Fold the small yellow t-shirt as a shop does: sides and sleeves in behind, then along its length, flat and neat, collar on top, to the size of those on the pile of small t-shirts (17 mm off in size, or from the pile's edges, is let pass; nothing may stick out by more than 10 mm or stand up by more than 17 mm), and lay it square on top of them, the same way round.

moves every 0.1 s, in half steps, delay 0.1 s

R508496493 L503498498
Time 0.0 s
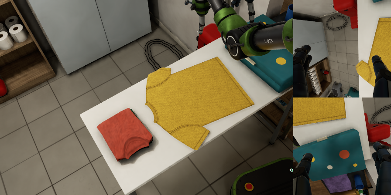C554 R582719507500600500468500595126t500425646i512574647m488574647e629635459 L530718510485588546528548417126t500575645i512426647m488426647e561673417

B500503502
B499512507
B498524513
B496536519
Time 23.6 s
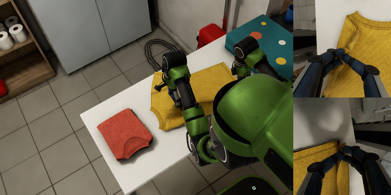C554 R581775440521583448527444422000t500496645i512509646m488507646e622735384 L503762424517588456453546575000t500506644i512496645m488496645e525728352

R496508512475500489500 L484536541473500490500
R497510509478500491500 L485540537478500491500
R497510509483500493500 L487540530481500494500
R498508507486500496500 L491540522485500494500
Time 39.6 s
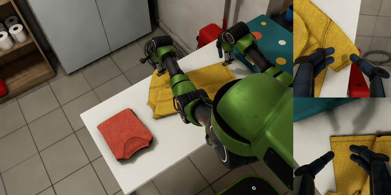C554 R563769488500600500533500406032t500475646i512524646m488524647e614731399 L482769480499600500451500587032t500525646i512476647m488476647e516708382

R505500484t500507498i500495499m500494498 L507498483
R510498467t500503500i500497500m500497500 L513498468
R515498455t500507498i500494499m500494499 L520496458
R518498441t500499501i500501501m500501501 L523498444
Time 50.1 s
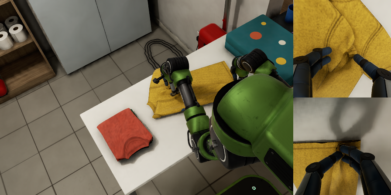C554 R574776455500600500533500406000t500493646i512504648m488504647e632736371 L497774454500600500451500587047t500533645i512470646m488468647e526727355

L502504506
L502504506t500499500
L501504504t500499500m500501499
L503506501
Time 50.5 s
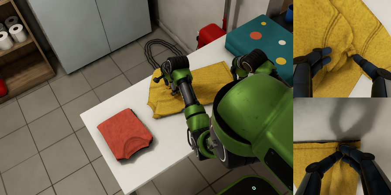C554 R574776455500600500533500406000t500493646i512504648m488504647e632736371 L497775456500600500451500587046t500532645i512470646m488469647e526727356

L503506501m500501500
L502506499
L501506497
L501508497
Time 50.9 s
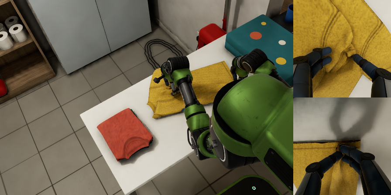C554 R574776455500600500533500406000t500493646i512504648m488504647e632736371 L497776456500600500451500587045t500532645i512470646m488470647e526727357

L499510498
L499510498
L499508498
L501510497
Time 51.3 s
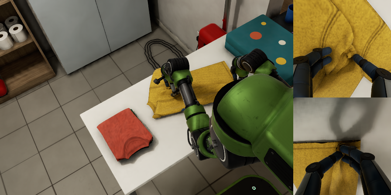C554 R574776455500600500533500406000t500493646i512504648m488504647e632736371 L497778456500600500451500587045t500532645i512470646m488470647e526727357

L501510497
L501510497
hold
hold
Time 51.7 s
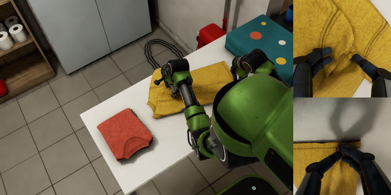C554 R574776455500600500533500406000t500493646i512504648m488504647e632736371 L497780456499600500451500587044t500532645i512470646m488470647e526727356

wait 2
R501498497 L501502497t500506501i500493501m500492500
R501498496 L503502495t500517500i500483500m500482499
R502498493 L504502492t500527499i500472499m500471498
R501498491 L505502490t500518499i500473498m500472498
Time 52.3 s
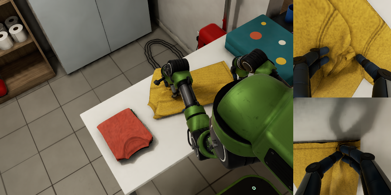C554 R574776455500600500533500406000t500493646i512504648m488504647e632736371 L497780456500600500451500587064t500542646i512461647m488461646e526727356

R503498491 L505500490t500512499i500478498m500479498
R505498490 L505500490t500501500m500488498
R505498490 L505498490t500496501i500498500m500499500
R504500488 L505500490t500485501i500515502m500516503
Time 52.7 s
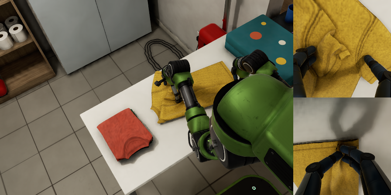C554 R575776454500600500533500406000t500493646i512504648m488504647e633735370 L498780454500600500451500587103t500556645i512437645m488436644e526727355

R504500488 L505500490t500474499i500527502m500527503
R504500488 L506500492t500468495i500531500m500532500
R505498490 L504500492i500525498m500526498
R503498491 L504502492t500486496i500519497m500519497
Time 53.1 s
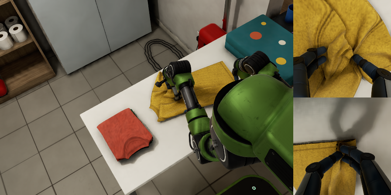C554 R575776452500600501533500406000t500493646i512504648m488504647e634735369 L499780453500600499451500587046t500526643i512463646m488463647e526728354

R503498491 L504500492t500495500i500511499m500511499
R503500489 L504500492t500500502
R504500488 L503498491i500502501m500502501
R505500490 L503498491t500502502m500501501
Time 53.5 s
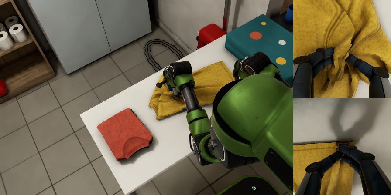C554 R576776451500600500533500406000t500493646i512504648m488504647e635735367 L499780452500600500451500587026t500519643i512477645m488476645e527729353

R504498492 L504500492
R502498493 Lt500501501i500499501
L501500497t500501501
Lm500499501
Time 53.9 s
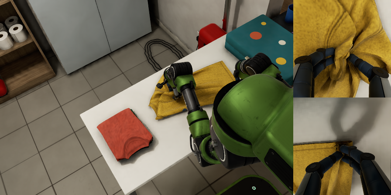C554 R576776449500600501533500406000t500493646i512504648m488504647e636735366 L500780451500600500451500587027t500521644i512477646m488477646e527729352

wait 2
L499492498
L499486498t500502501
L499478498t500503501
L502476499
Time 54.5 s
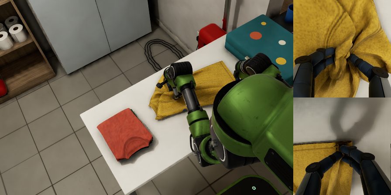C554 R576776449500600500533500406000t500493646i512504648m488504647e636735366 L500779451500600500451500587029t500522645i512477646m488477646e527729352

L502474499
L502472499
L499472498
L497470497
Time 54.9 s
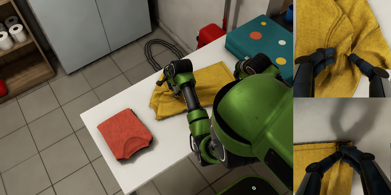C554 R576776449500600500533500406000t500493646i512504648m488504647e636735366 L500775451499600500451500587031t500525646i512476646m488477647e527729352

L492470496
L491470492
L487468494
L487468492
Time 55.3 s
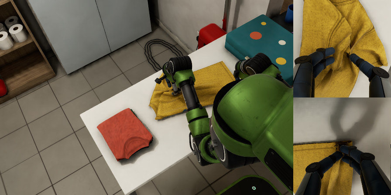C554 R576776449500600500533500406000t500493646i512504648m488504647e636735366 L499770451500600500451500587031t500525646i512476646m488477647e527729352

L482468491
L482468489
L487478492
L494486496
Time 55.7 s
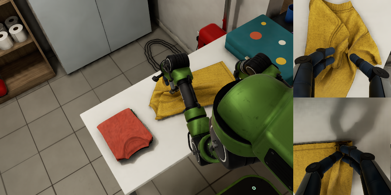C554 R576776449500600500533500406000t500493646i512504648m488504647e636735366 L496765450500600500451500587031t500525646i512476646m488477647e526728353

hold
hold
hold
hold
hold
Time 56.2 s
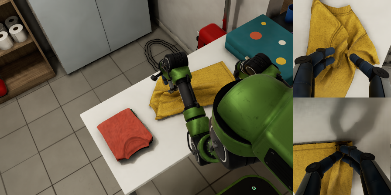C554 R576776449500600500533500406000t500493646i512504648m488504647e636735366 L495764449500600500451500587031t500525646i512476646m488477647e525728353

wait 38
L500514494t500503499i500497500m500496500
L502528487497500499500
L503538476t500503500m500497500
L504538469497500499500
L506534462495500497500
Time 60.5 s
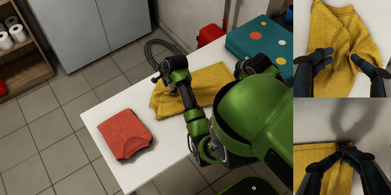C554 R576776449500600500533500406000t500493646i512504648m488504647e636735366 L495767448500600499451501587037t500527645i512474646m488473647e526729351

L508532460495500497500
L506530460495500497500
L504528463496500499500
L503524472496500499500
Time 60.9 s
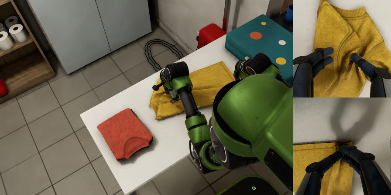C554 R576776449500600500533500406000t500493646i512504648m488504647e636735366 L496773441501600496451504587038t500528646i512474646m488473647e527731346

L504520480
L503518489
L500516494
L499512498
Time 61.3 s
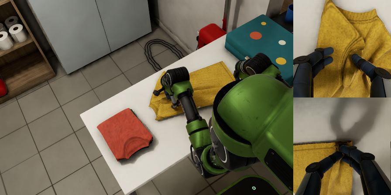C554 R576776449500600500533500406000t500493646i512504648m488504647e636735366 L497777437502600494451506587038t500528646i512474646m488473647e528732343

L499508498
L501506497
L501506497
hold
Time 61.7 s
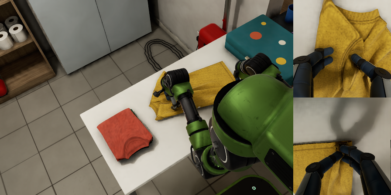C554 R576776449500600500533500406000t500493646i512504648m488504647e636735366 L497779437501600494451506587038t500528645i512474646m488473647e528732342

hold
hold
hold
hold
hold
hold
hold
hold
Lt500501501
hold
Lt500502501
hold
hold
hold
hold
hold
hold
hold
Lt500502500
hold
hold
hold
Lt500502501
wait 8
L499504498504500501500t500498500i500503500m500503500
L498504501509500501500t500496500i500504500m500505500
L499504503507500502500t500495500i500504500m500505500
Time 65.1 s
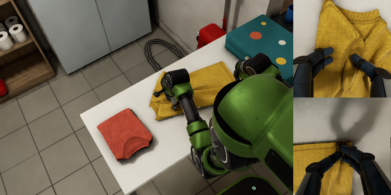C554 R576776449500600500533500406000t500493646i512504648m488504647e636735366 L497779438501600495451504587037t500528645i512474646m488473647e528732342

L499504503t500496500i500504500m500505500
L499502503t500496500i500504500m500505500
L497502503500500500500t500496500i500504500m500505500
L497502503t500496500i500504500m500505500
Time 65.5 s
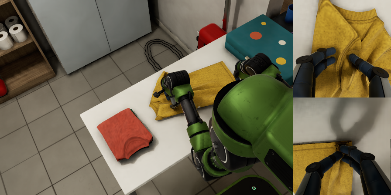C554 R576776449500600500533500406000t500493646i512504648m488504647e636735366 L496779438500600499451501587026t500522645i512479646m488480647e528732341

L497502503t500496500i500504500m500505500
L499502503t500496501i500504501m500505500
L499502503i500504501m500505500
L497502503t500496500i500505500m500505500
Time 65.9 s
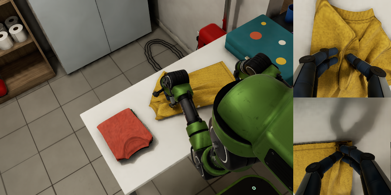C554 R576776449500600500533500406000t500493646i512504648m488504647e636735366 L495779440500600499451501587016t500518645i512483647m488485647e528732342

L497504503t500495500i500506500m500505500
L497504505t500495500i500506500m500506500
Lt500496501i500506500m500506500
L498502501t500495500i500506499m500506499
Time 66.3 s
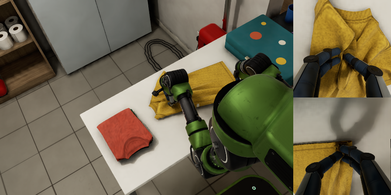C554 R576776449500600500533500406000t500493646i512504648m488504647e636735366 L495779441500600499451501587006t500513645i512489647m488490647e527732343

Lt500495500i500507499m500507499
Lt500494500i500506500m500507500
L501504497t500494500i500506500
Lt500493497i500506498m500507497
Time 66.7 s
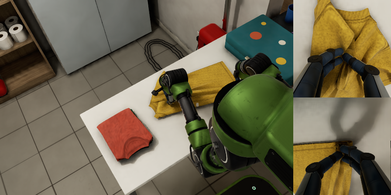C554 R576776449500600500533500406000t500493646i512504648m488504647e636735366 L495779441500600499451501587000t500509646i512495647m488495648e527732344

Lt500481490i500516492m500517491
Lt500471482i500524487m500525486
Lt500471481i500525485m500526485
hold
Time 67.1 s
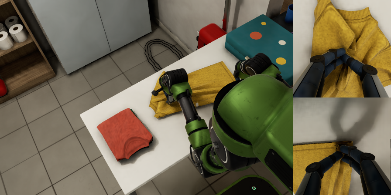C554 R576776449500600500533500406000t500493646i512504648m488504647e636735366 L495779441500600499451501587000t500503644i512499646m488498647e527732344

hold
L501496497i500521487
L501490497
L503482495
L504476492
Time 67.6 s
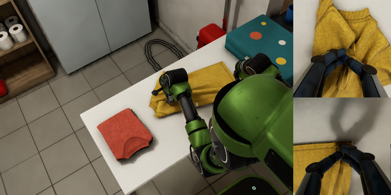C554 R576776449500600500533500406000t500493646i512504648m488504647e636735366 L495779441500600499451501587000t500502644i512500646m488499647e527732344

L504474488
L506474485t500477484m500522486
L507476483m500519488
L509478482
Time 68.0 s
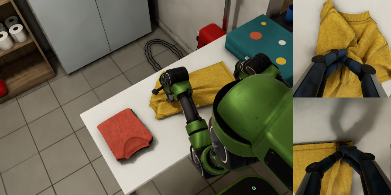C554 R576776449500600500533500406000t500493646i512504648m488504647e636735366 L495775439500600499451501587000t500499642i512502645m488503645e528732342

L510480480
L511482477
L509484478t500506504i500494502m500493502
L509488482
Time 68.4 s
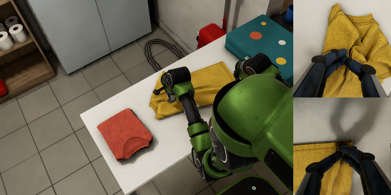C554 R576776449500600500533500406000t500493646i512504648m488504647e636735366 L497771436500600499451501587000t500499642i512502645m488503645e528733340

Lm500494501
Lt500506502i500497501m500496501
Li500497501
Lm500496501
Lt500506502
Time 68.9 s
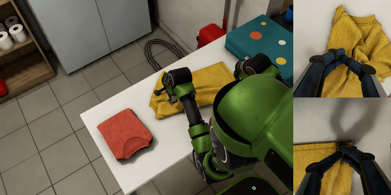C554 R576776449500600500533500406000t500493646i512504648m488504647e636735366 L498770434500600499451501587000t500500643i512498646m488498646e529733338

hold
Lt500506502
Lt500506502m500496501
hold
Lt500506501
hold
Li500497500m500496501
hold
Li500496501
Lt500506502m500495502
Li500496502
Li500495502m500494502
Lt500506502
hold
Lt500507502m500494502
Li500495502
hold
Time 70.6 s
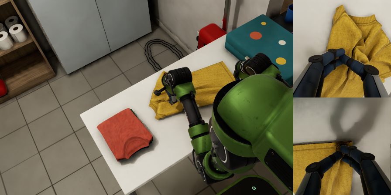C554 R576776449500600500533500406000t500493646i512504648m488504647e636735366 L498770434500600499451501587000t500502641i512497645m488499645e529733338

Lt500504501
Lt500490495i500508496m500507496
Lt500479488i500517490m500517491
Lt500508502i500499500m500499500
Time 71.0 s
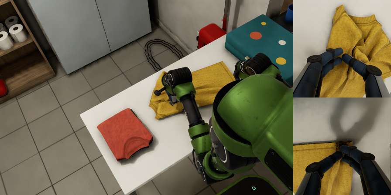C554 R576776449500600500533500406000t500493646i512504648m488504647e636735366 L498770434500600499451501587000t500506642i512495646m488495646e529733338

Lt500513504m500496502
hold
Lt500501500i500502499m500502499
Lt500486493i500512494m500512494
